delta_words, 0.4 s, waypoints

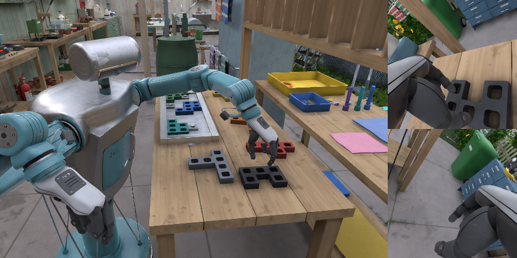R -190 389 354, 0 100 0, 89 0 -45, 25, tips 15 19 124, 15 75 126, 6 43 74. L 213 458 711, -1 100 1, -76 -1 65, 26, tips 16 -18 125, 15 -76 126, 6 -44 74. Base. Camera 1380, 0 44 90, 100 1 0

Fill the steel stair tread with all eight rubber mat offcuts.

R right 0 tipaway 0 open 1t500500500i500500500m500500500 L right 26 down 20 near 14 tipright 1t500500500i500500500m500500500 B500500500
